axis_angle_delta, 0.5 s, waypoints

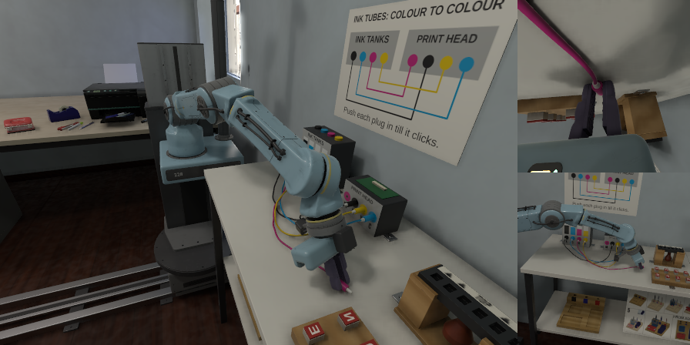R 842 199 15, 47 15 -87, -30 95 0, 11. Camera 1091 -53 388, -84 30 -46, 33 94 2

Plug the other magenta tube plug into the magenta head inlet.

position: -0.8 0.4 4.8; rotation: 0.01 -0.01 1.00 3.4; gripper: 0.0
